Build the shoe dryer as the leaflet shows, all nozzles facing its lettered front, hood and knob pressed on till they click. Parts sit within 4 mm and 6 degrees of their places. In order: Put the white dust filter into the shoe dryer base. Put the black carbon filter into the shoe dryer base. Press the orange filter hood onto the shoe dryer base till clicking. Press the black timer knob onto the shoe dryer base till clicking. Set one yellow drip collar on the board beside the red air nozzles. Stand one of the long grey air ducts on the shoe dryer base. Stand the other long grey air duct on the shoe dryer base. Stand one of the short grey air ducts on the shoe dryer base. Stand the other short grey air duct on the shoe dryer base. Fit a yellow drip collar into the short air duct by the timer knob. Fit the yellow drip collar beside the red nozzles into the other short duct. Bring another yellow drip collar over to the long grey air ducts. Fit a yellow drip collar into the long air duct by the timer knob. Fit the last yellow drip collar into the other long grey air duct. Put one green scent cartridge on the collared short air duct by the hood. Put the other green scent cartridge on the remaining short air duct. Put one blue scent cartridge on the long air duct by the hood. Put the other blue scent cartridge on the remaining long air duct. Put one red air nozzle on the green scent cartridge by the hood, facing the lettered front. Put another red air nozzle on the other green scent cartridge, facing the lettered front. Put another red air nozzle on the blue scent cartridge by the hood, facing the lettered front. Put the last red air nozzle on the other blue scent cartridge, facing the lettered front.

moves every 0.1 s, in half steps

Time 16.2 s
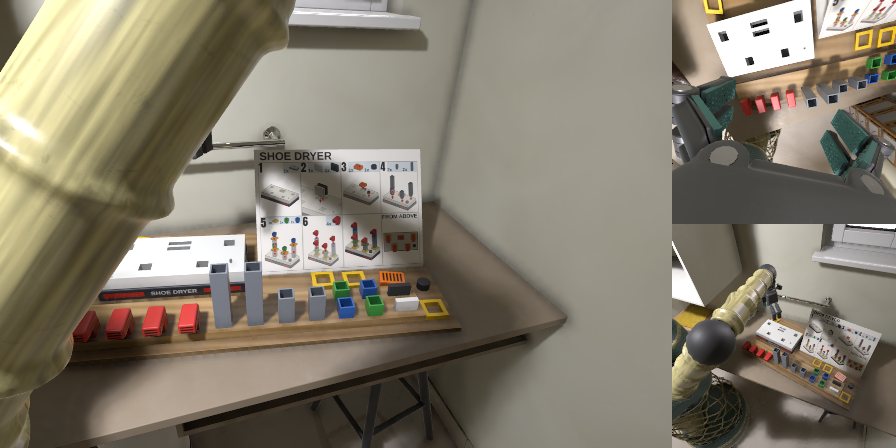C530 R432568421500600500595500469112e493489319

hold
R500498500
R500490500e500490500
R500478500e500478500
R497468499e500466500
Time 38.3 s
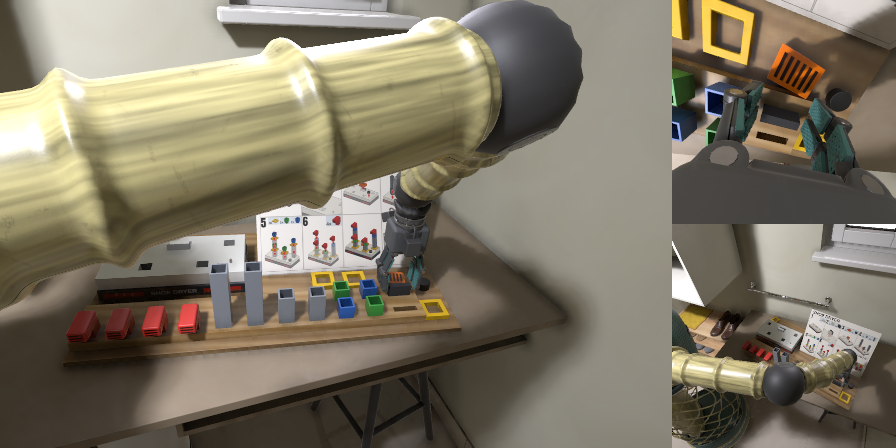C530 R544644436500600501598500519062e535517337

R498504501
hold
R499500498500500500482
hold
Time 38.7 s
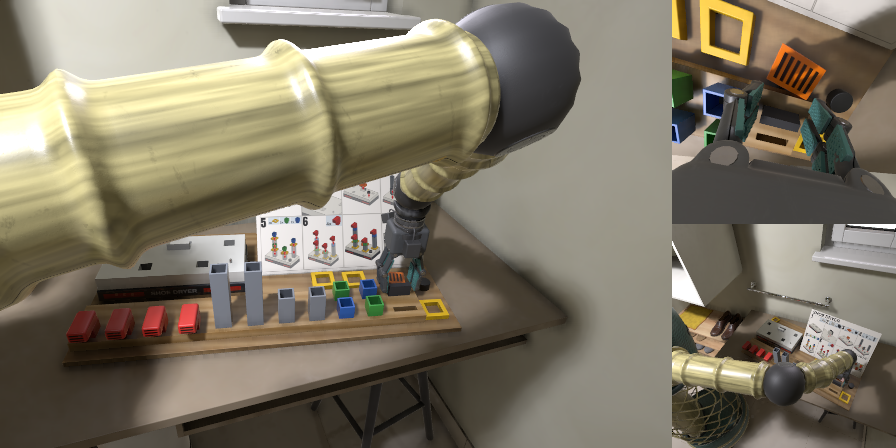C530 R544645436500600501598500519056e535518338

hold
hold
hold
R498498501500500500493
R498498501500500500504
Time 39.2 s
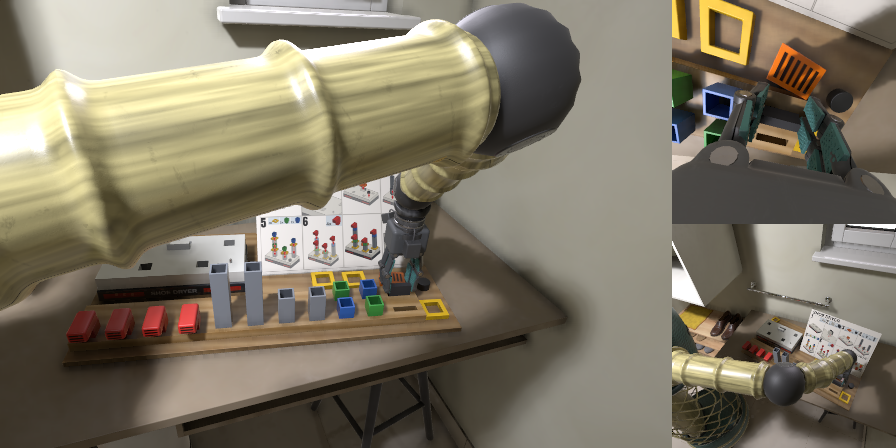C530 R544645436500600501598500519049e535518338

hold
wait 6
R497498499
hold
hold
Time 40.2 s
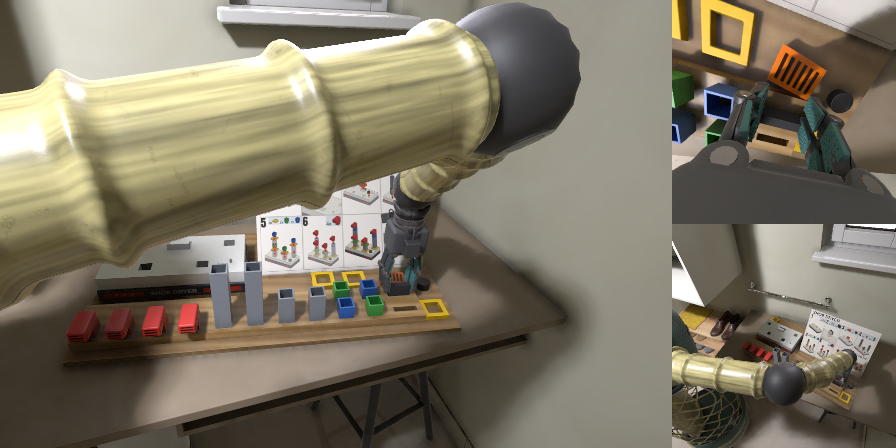C530 R544645436499600501598500519049e535518338

hold
R500484500
R500470500
R497458499e504480485
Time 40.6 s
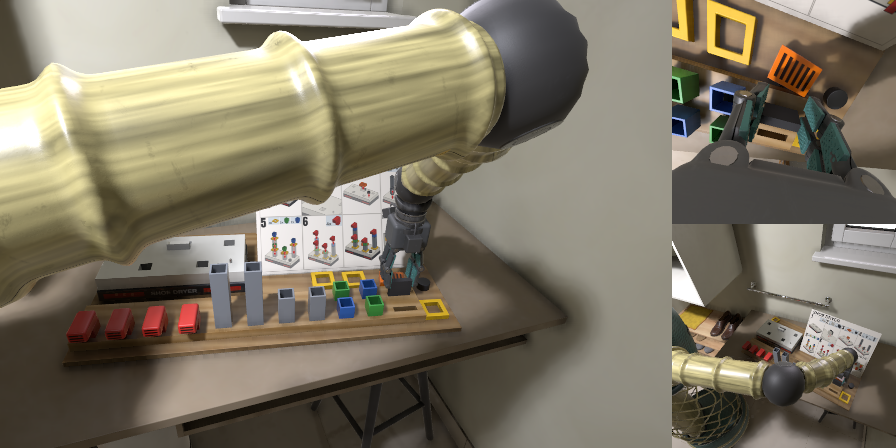C530 R544640437500600501598500519049e535516337

R494450499e503474483
R487432502e502464482
R475416505e499456481
R451416509e493452490
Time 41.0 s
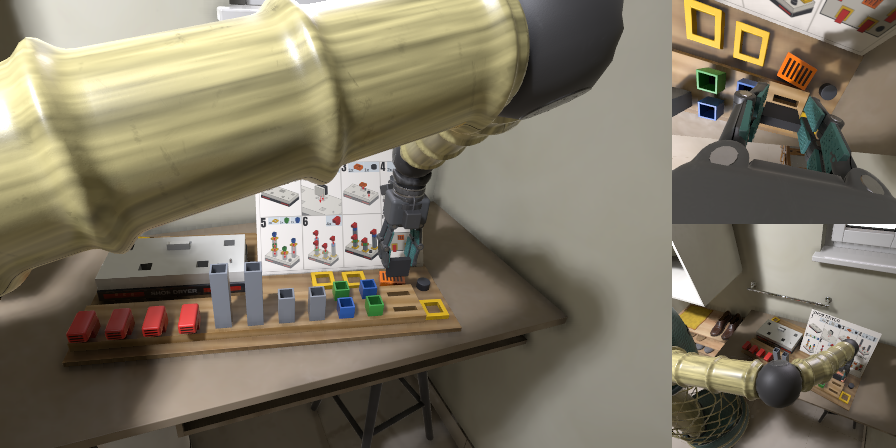C530 R540625437500600502598500519049e535508332

R430428514e487452502
R412448516e481458515
R401468518e478468525
R394484518e475474531
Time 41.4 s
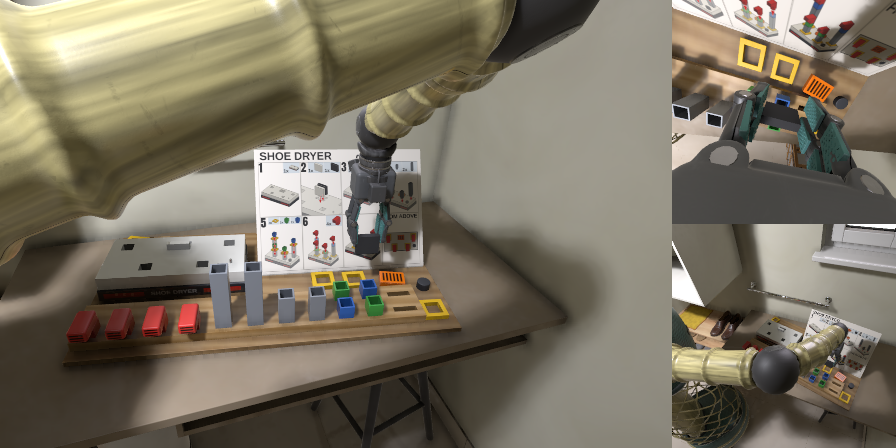C530 R523616440500600501598500519049e532499335

R394490521e471478539
R392494519e469480540
R392496519e467482541
R392496519e465484545
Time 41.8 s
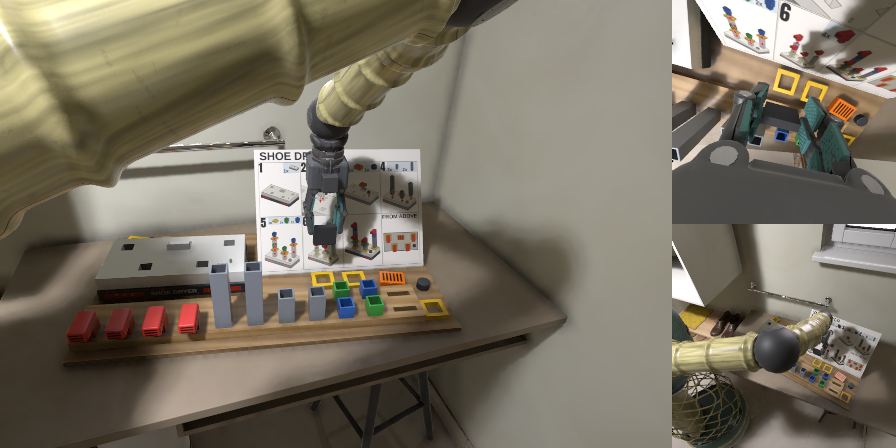C530 R497614445500600501598500519049e525494344

R394496518e460484548
R395498520e459486547
R395496520e458488548
R394496518e455486547
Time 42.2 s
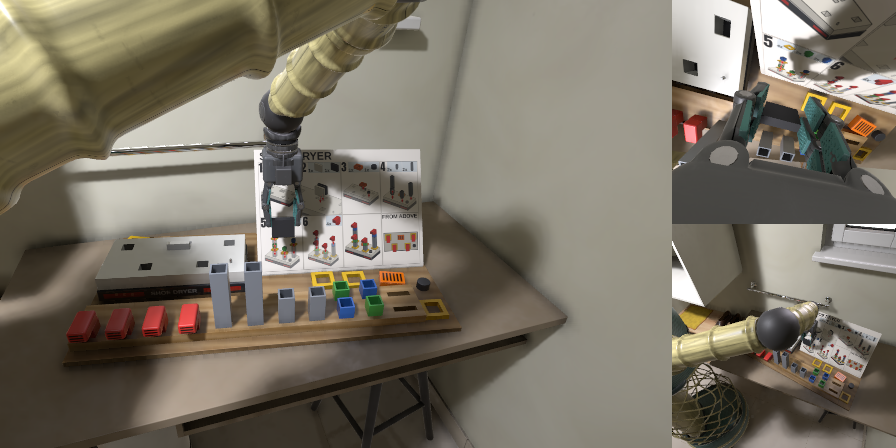C530 R474613449500600501598500519049e515490355

R394496518e452486547
R394496518e449490549
R395496520e448492547
R395496520e443492548
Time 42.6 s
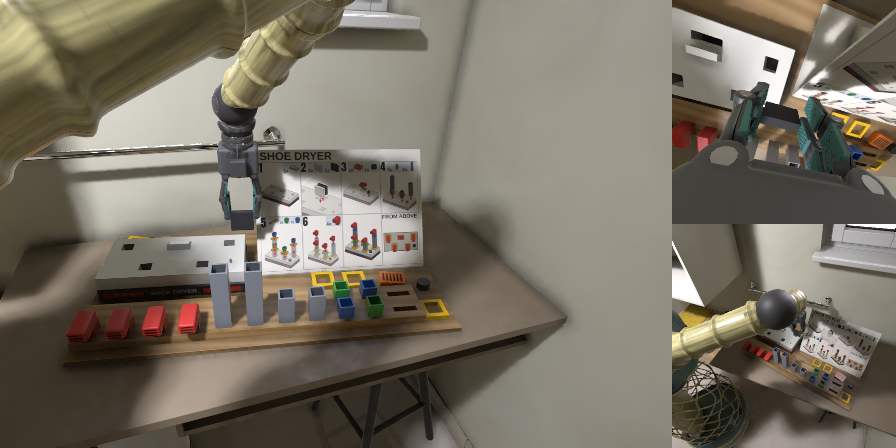C530 R451613453500600501598500519049e504488366

R395496520e442494546
R394498518e440496547
R397506519e438500547
R400518519e436510548
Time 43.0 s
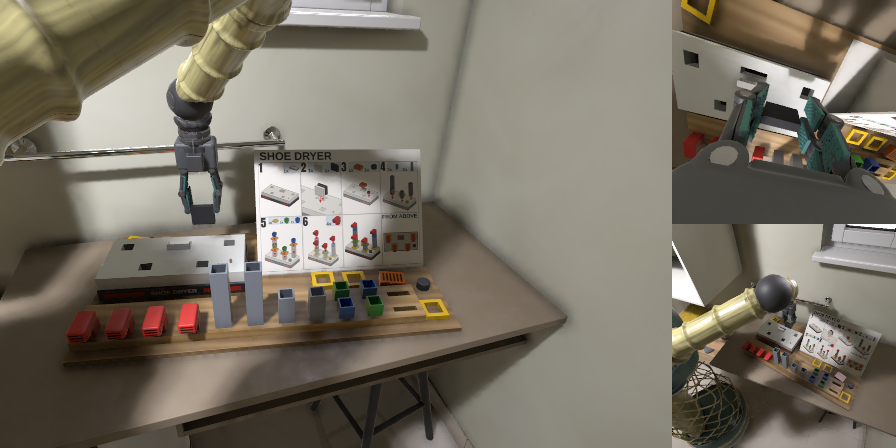C530 R428614458500600501598500519049e490487377

R406532518501500502500e439522549
R429546512e449526542
R455552509e465532533
R478548503e481530522
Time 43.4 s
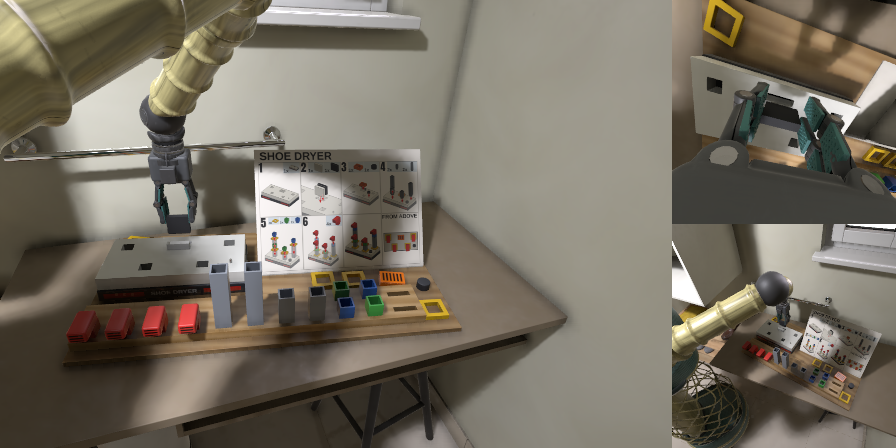C530 R414624460499600501598501519049e478493386

R491536501e489518512
R500520500e494510506
R500508500e501506502
R500502500e503504501
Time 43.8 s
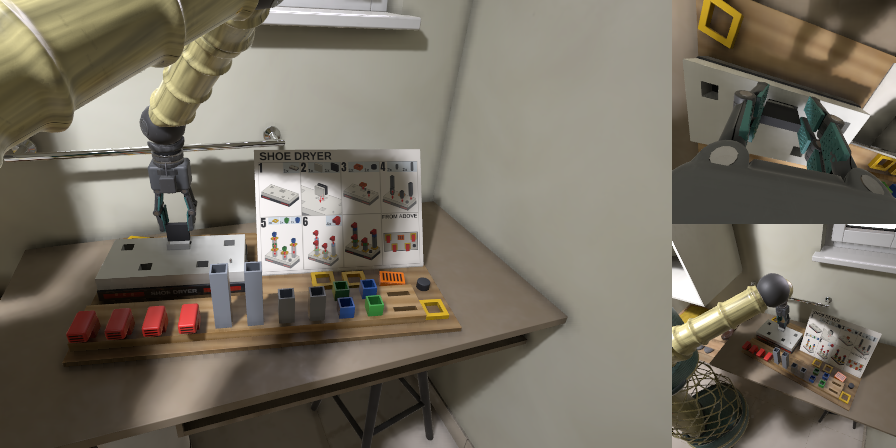C530 R413628460499600501598501519049e477496388

hold
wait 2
R500500500
R500502500
R500506500500502500500
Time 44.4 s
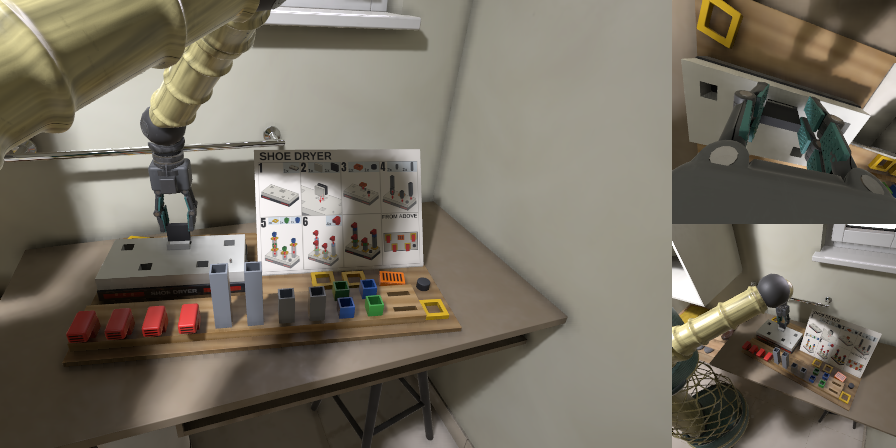C530 R413628460499600501598501519049e477496388

R500508500
R500510500
R499510498
R499510498
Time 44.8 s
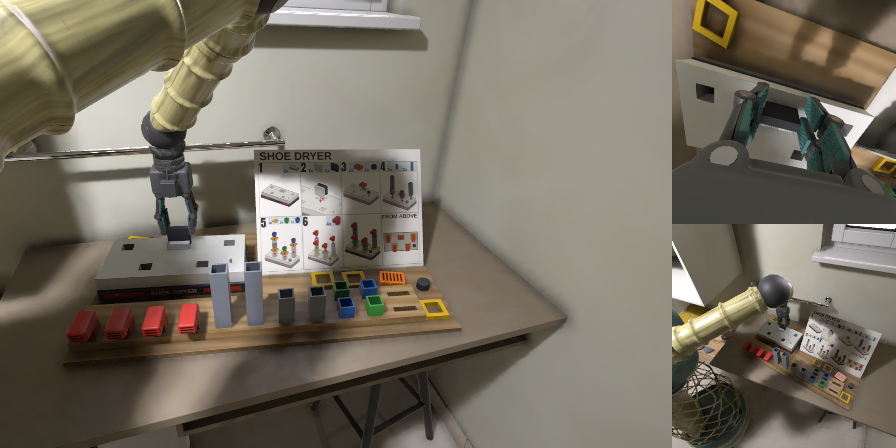C530 R414631460499600501598501518049e476497389

R500510500
R500510500
R500510500
R500508500
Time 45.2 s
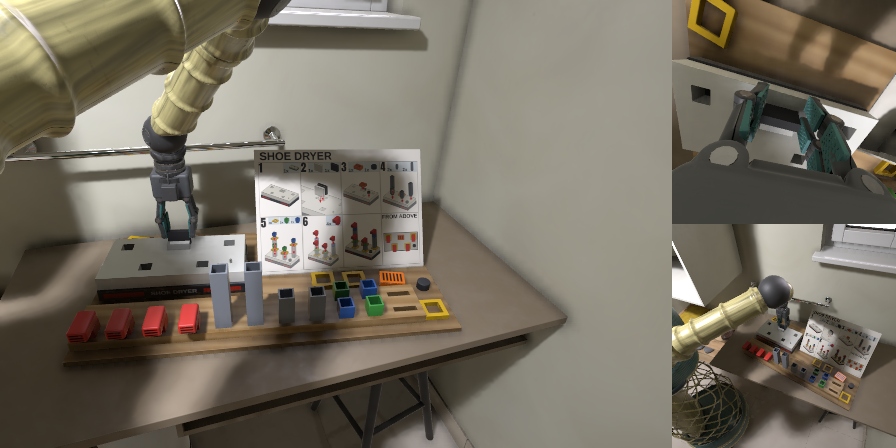C530 R414633460499600501598501518049e476499389

R500508500
R500510500
R500510500
R497508499
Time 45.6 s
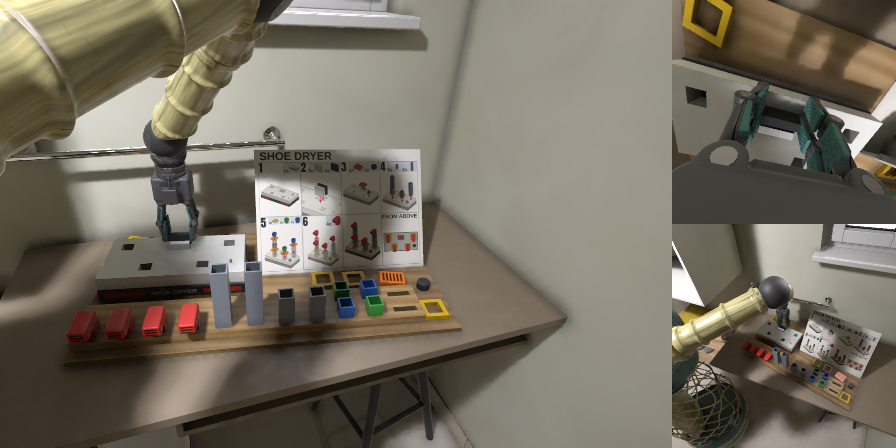C530 R414635460499600501598501518049e475500390

R497508499
R500510500e502514503
R500510500
R500508500500500500510
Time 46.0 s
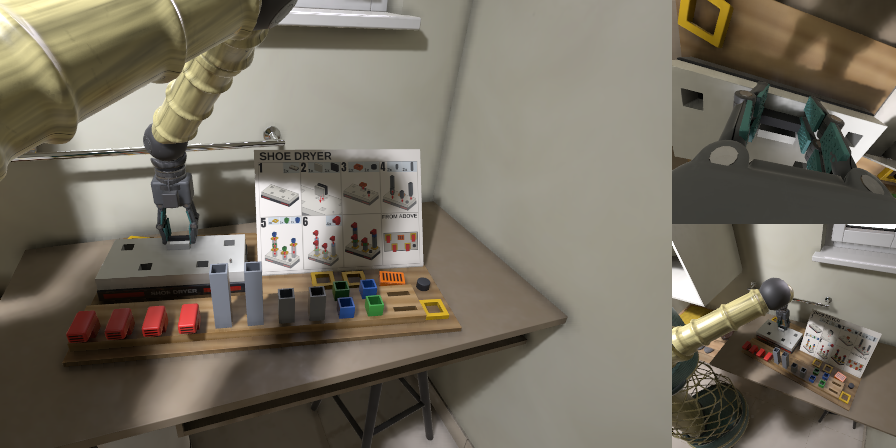C530 R414637460499600501598501518050e476502391

R500504500500500500509
hold
hold
hold
hold
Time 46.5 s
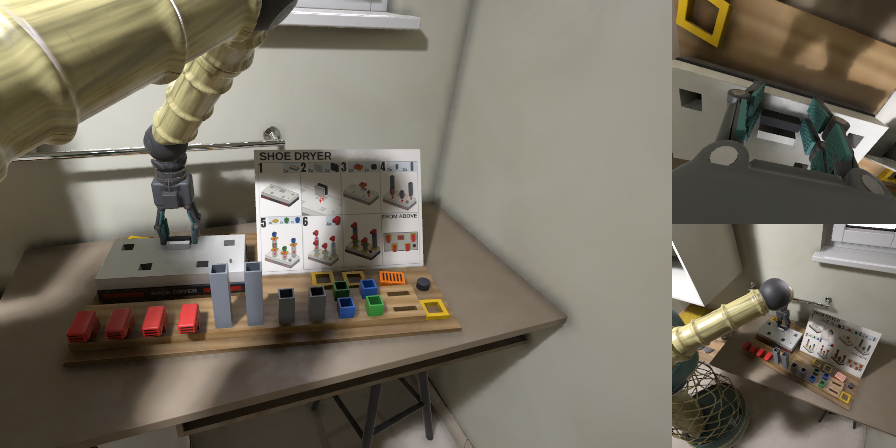C530 R414637460499600501598501518058e475502391

hold
R500484500
R500464500
R500440500
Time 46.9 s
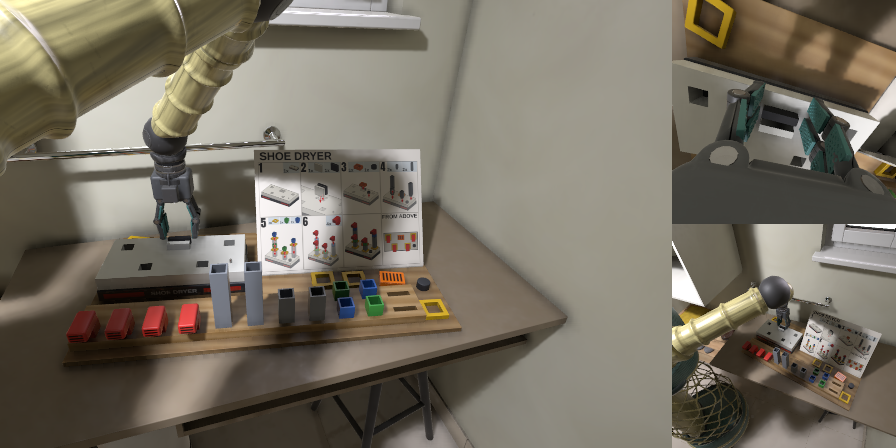C530 R414634460499600501598501518058e476499390

R505424497500500500513e516456477
R524414496e533454466
R548416496500502500500e544456458
R575440493497504499500e554470454
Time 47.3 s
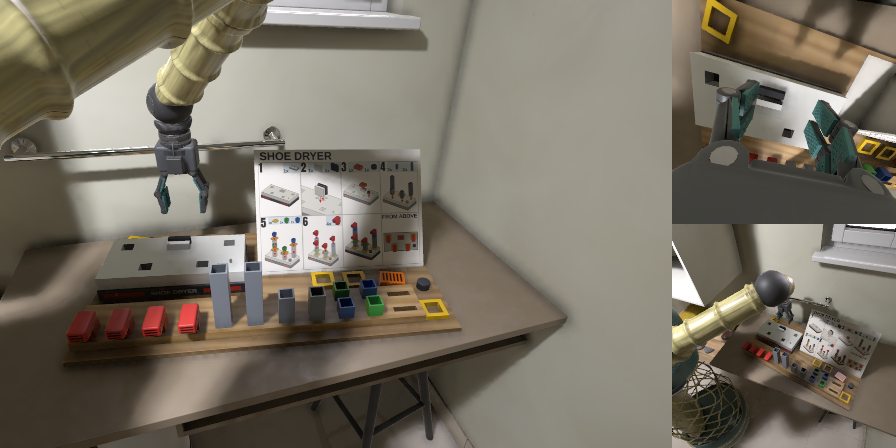C530 R421614459499600502599500517071e482489382

R594470492497506499500e559486455
R604498493e561502459
R605514492500504500500e559512463
R604522490500506500500e556518465
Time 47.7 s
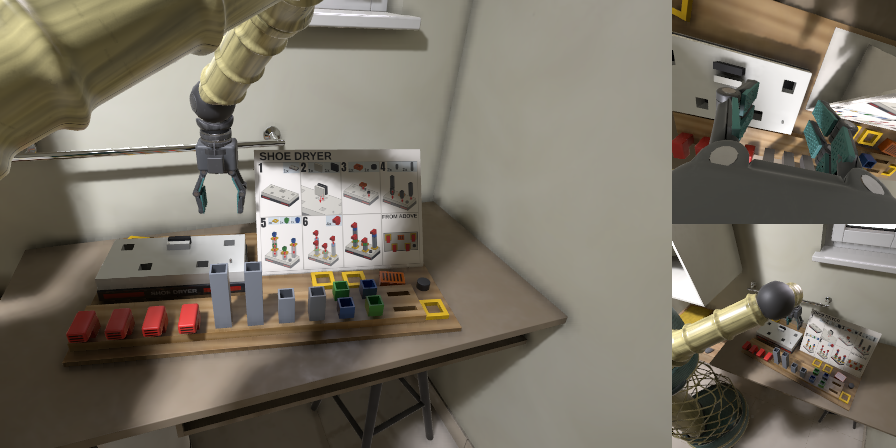C530 R444614458499600501599501513071e495489373

R604524490e553520467
R603526491499504498500e550522466
R603526491499506498500e545520467
R604526490e545524467
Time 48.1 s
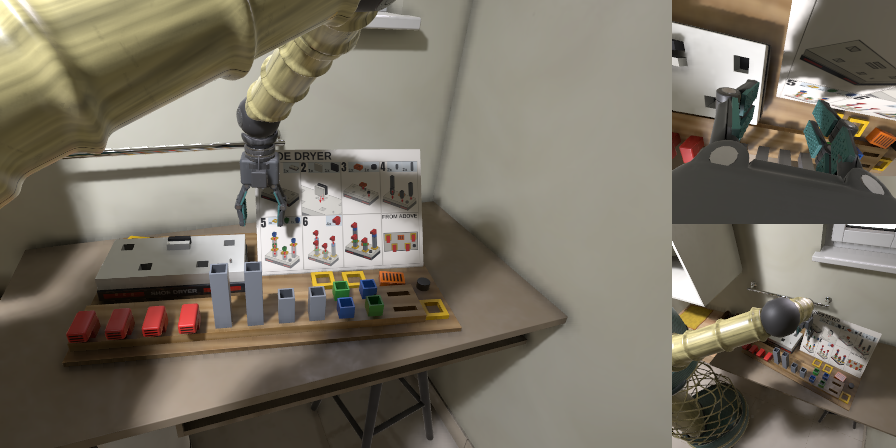C530 R464619456499600500599501510071e507493366

R604524493502504499500e544524465
R603526491502506499500e541526468
R603526491500506500500e539528469
R603524491500504500500e536528471
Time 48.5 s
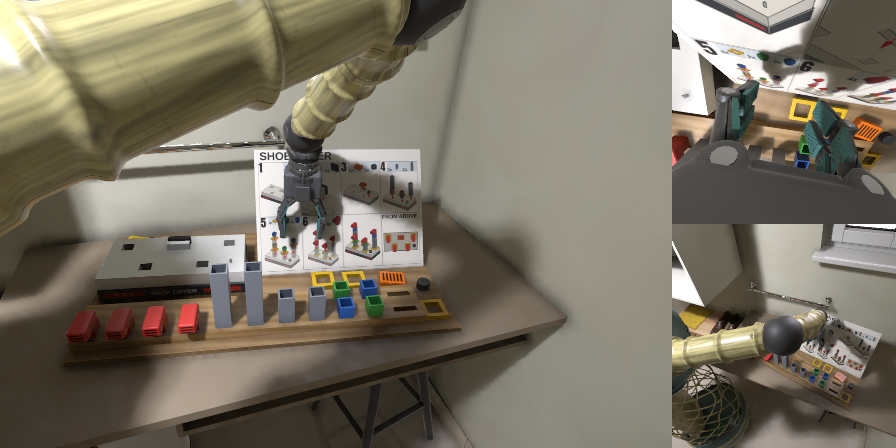C530 R490626454499600501600501506071e516500358

R603524491501504497500e533530473
R603524491501506497500
R603524491
R601524492500504500500e527532475
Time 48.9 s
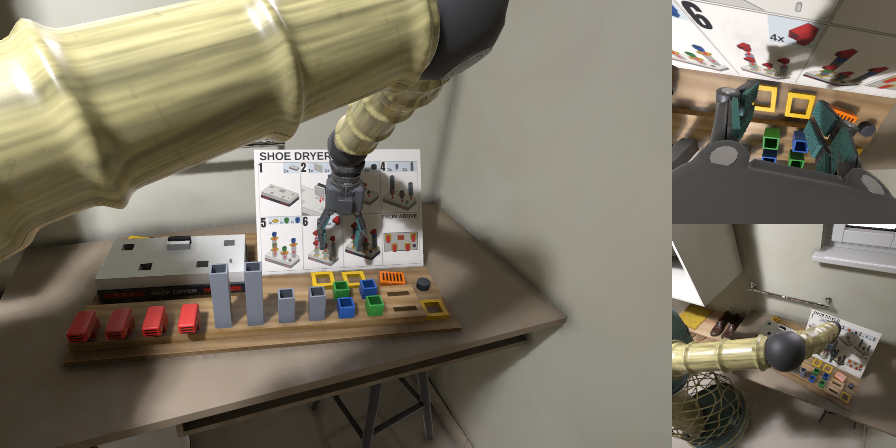C530 R510630452500600501600500503071e523506352

R603526491500506500500e526538478
R601524492e521534481
R598526492501504497500e517536486
R580530494
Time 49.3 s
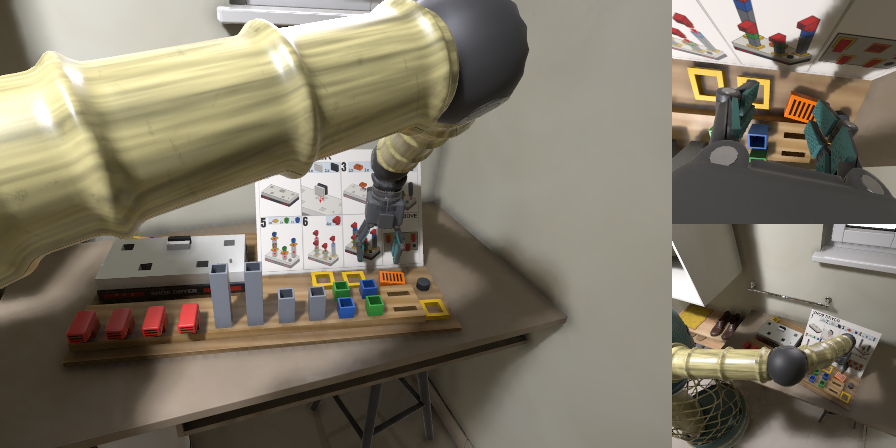C530 R533636450499600501600501500071e528514348

R563534494
R537532497
R518528498
R503518501
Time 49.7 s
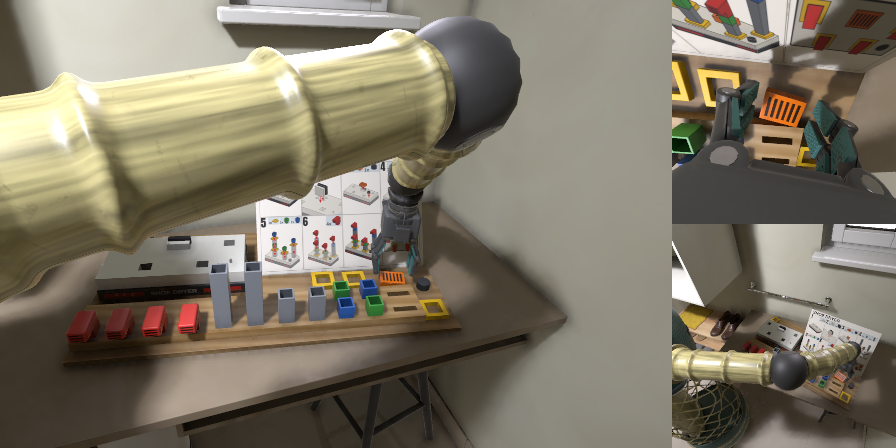C530 R543645449500600501600500499071e529521349

R498508501
hold
hold
R498498501500502500500
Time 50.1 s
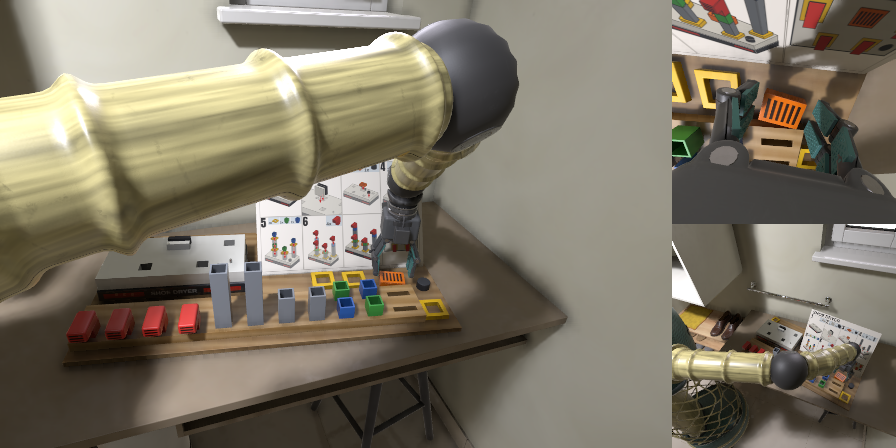C530 R543645450500600501600500499071e528521349

hold
R499502498
R499508498
R499516498
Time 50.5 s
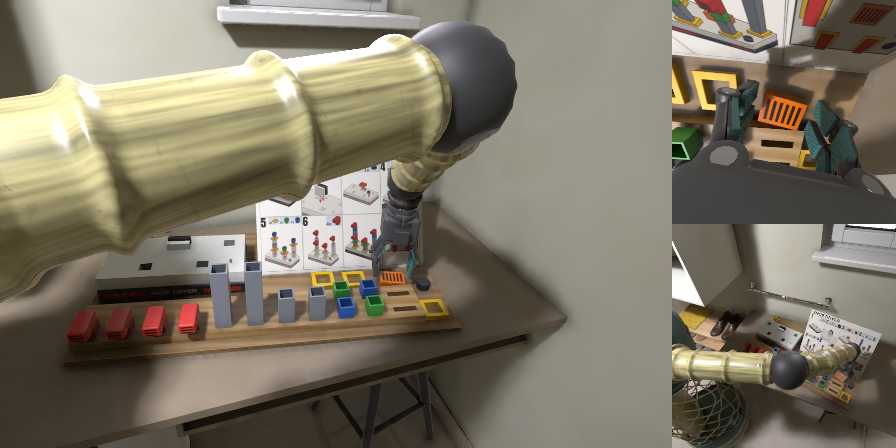C530 R543646450500600501600500498071e528522349

R498522501
R500524500
R500518500e501518502
R497512499
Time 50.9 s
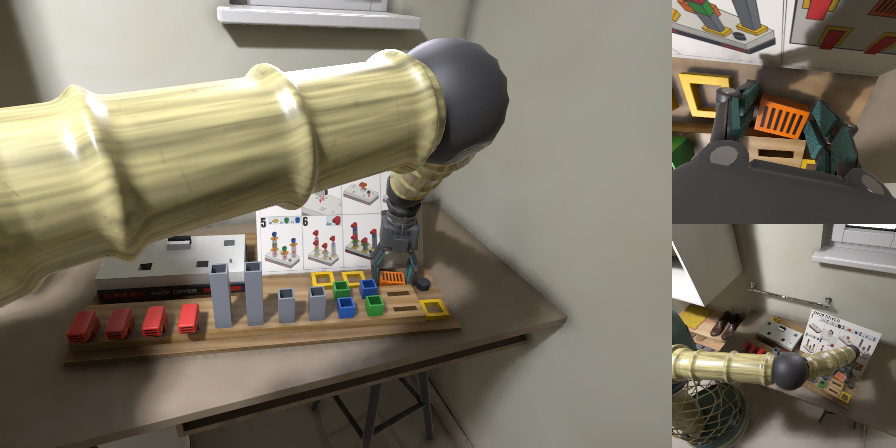C530 R543651450500600501600500498071e528525350

R497508499
hold
hold
R499498498500500500479
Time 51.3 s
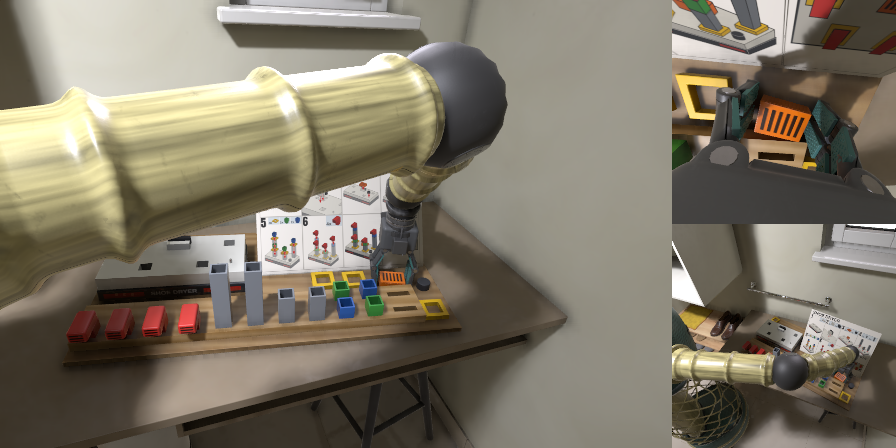C530 R543652450500600501600500498071e528526351

hold
hold
R498498501
hold
hold
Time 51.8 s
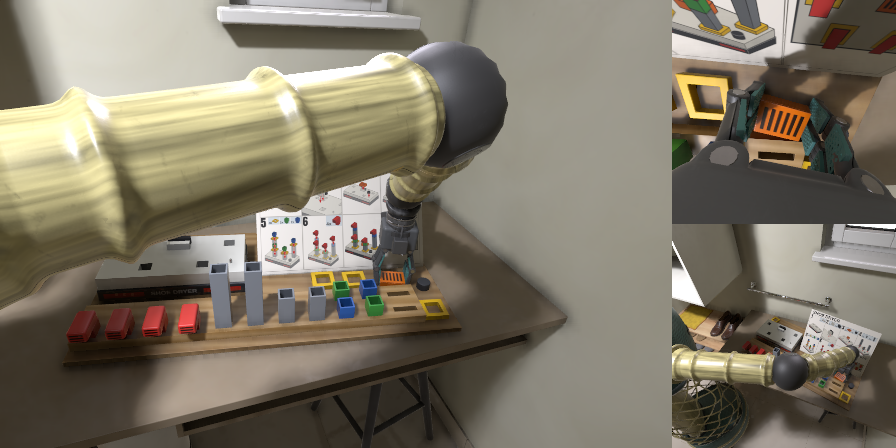C530 R543652450500600501600500498058e528526351

hold
R499484498
R499464498
R497436499
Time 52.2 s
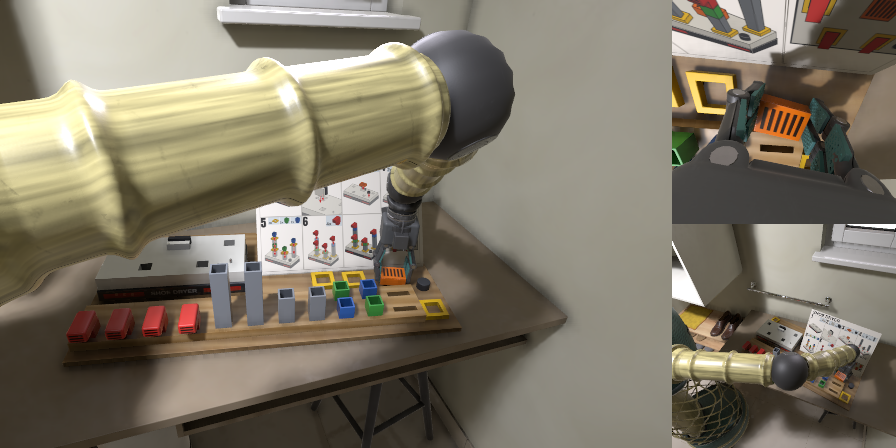C530 R543647449500600501600500498058e528524350

R491416501e509454477
R474408501500498500500
R455410501
R431426505498496501500
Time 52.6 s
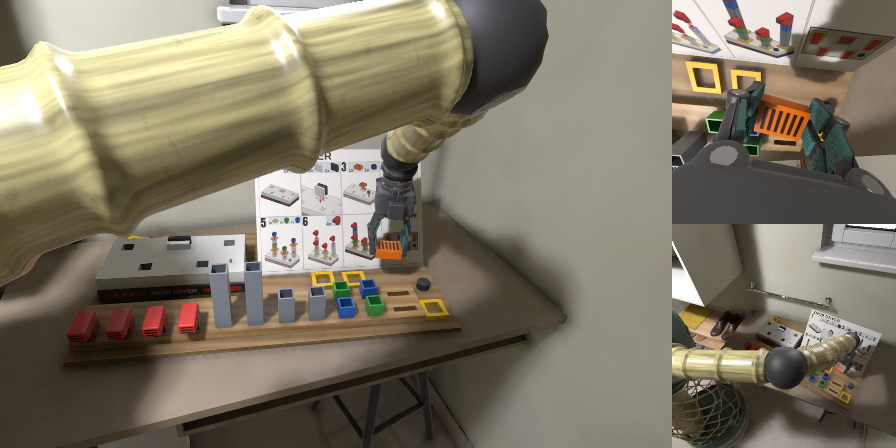C530 R536628450500600502600500500058e529511345

R411446507498494501500e487454502
R398468506e483464511
R395482506498496501500e479470519
R395492506500494500500e477476523
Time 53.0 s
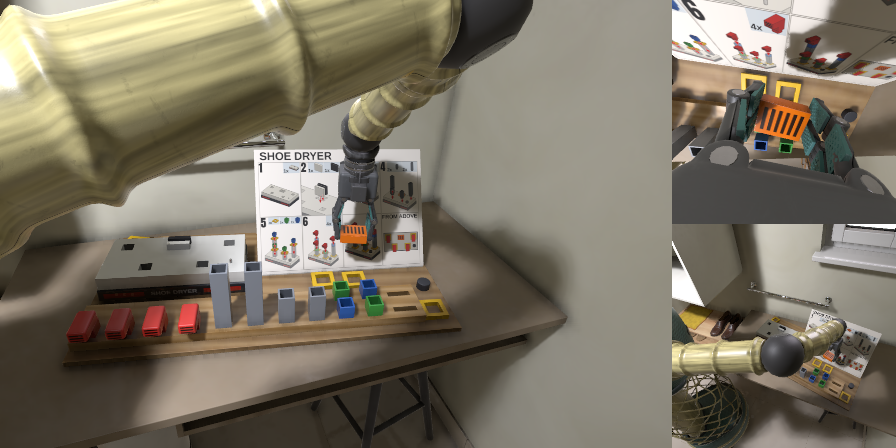C530 R514621451500600501600500503058e526502347

R391498506500494500500e473480528
R394500507e471482532
R394498507499496503500e467480534
R394500507499494503500e466484535
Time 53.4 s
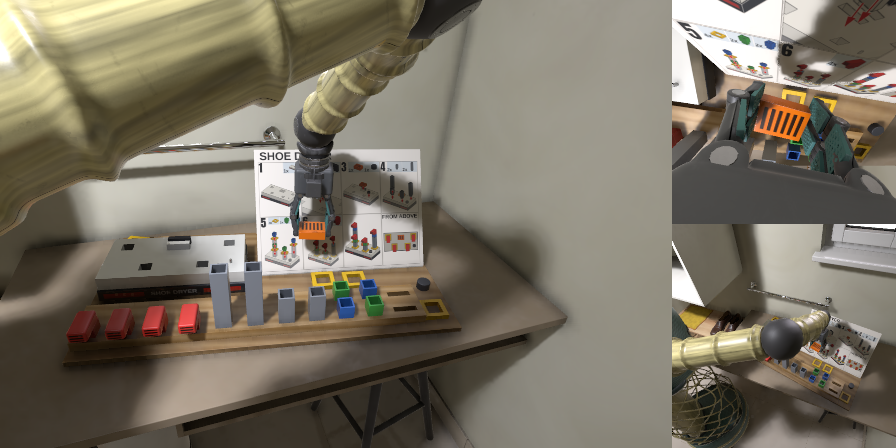C530 R490621452500600501600500507058e519498354

R394500507500494500500e462486537
R392500505500496500500e459486540
R394498507500496500500e457486541
R394498507500494500500e456490542
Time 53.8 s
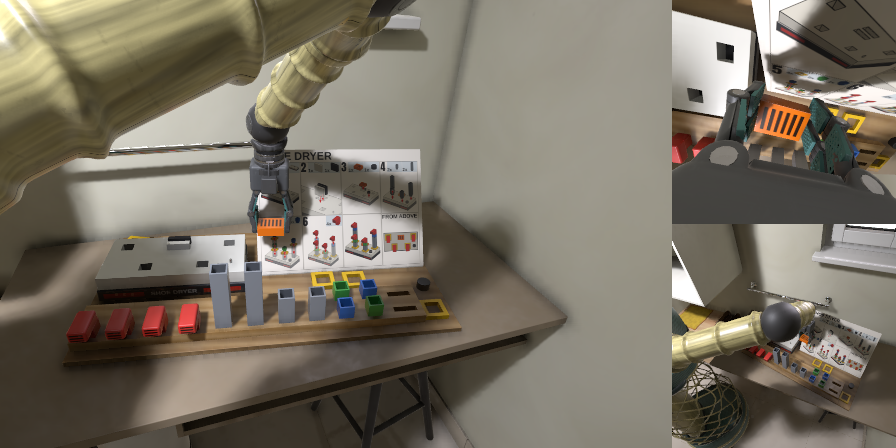C530 R470621454500600501599500510058e510494363

R394498507e453490541
R392500505501496502500e449490542
R394500507501494502500e448490540
R395500506498494501500e444494542
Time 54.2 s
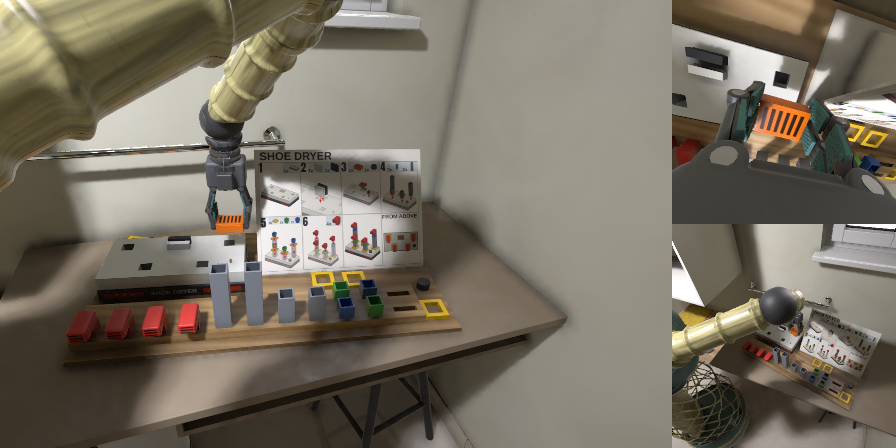C530 R443621455500600501599500515058e498492372

R394500507498496501500e441496542
R394504507500496500500e441502542
R400512505500496500500
R418522504
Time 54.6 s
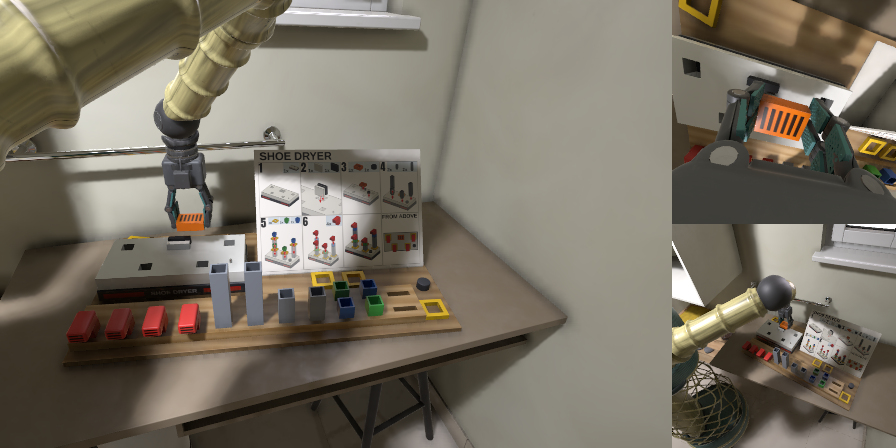C530 R421623456500600500598500518058e485492382

R437532504501498502500
R463534503e477522520
R486530500e492522513
R497520499e499514506
